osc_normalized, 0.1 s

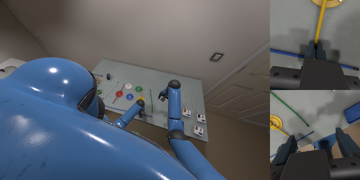R 530 37 235, 0 0 -100, 0 -100 0, 94. L 405 207 18, 12 6 -99, 47 -88 0, 6. Camera 87 41 938, 45 32 -83, 58 -81 0

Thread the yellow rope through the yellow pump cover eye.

[0.000, 0.000, 0.000, 0.000, 0.000, 0.000, -1.00, -0.002, -0.002, -0.003, 0.000, 0.000, 0.000, 0.48]
